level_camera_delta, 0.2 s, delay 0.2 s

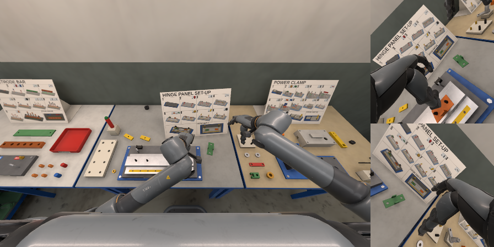R 264 525 355, 1 100 0, -26 0 97, 96, tips 17 -13 122, 29 106 123, 6 107 125, -18 107 121. L 9 559 280, 2 100 2, -29 2 -96, 33, tips 17 -13 110, 27 -80 111, 6 -44 74, -13 -40 66. Base. Head 0 52. Camera 715, 0 79 61, 100 0 0

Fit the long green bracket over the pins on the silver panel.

R500500500500500500500t500500500i500500500m500500500r500500500 L553497534500557501499t500500500i500500500m500500500r500500501 B500500500
